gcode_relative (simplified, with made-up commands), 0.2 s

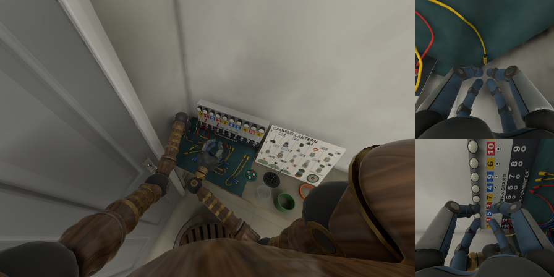R 562 -154 216, 80 -59 -1, 42 57 -70, 35, tips 0 -27 179, 28 0 179, 0 27 179, -27 0 179. L 855 60 73, 47 9 -88, -74 59 -33, 19, tips 0 19 179, 19 0 178, 0 -19 179, -19 0 179. Base. Head -10 54. Camera 107 -14 945, 57 -11 -81, -18 -98 0

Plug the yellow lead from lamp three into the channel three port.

T1 G91 G1 X0.0 Y0.0 Z0.0 A0.0 B0.0 C0.0 S35.4
T2 G91 G1 X0.7 Y-0.1 Z-4.3 A0.4 B-2.6 C0.0 S18.4
T2 M100 (ring) -0.3 0.3 1.0
